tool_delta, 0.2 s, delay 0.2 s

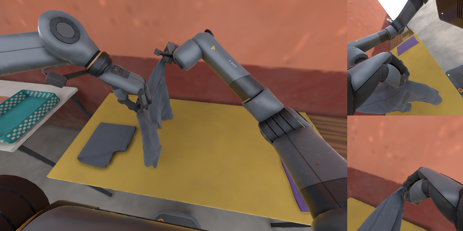R -42 288 599, -43 79 44, 13 -43 89, 0, tips 18 46 120, 25 59 124, 6 57 124, -13 53 121. L -112 284 273, 1 100 0, -100 1 -1, 0, tips 17 -48 119, 24 -56 123, 6 -59 124, -13 -55 121. Base. Head 9 49. Camera 962, 0 75 66, 100 0 0

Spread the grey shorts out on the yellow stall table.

R547512499500500500500t503519491i499483493m500492496r500500500 L494540473499500500500t503485492i499511496m500508496r500500500 B500500500 E500500
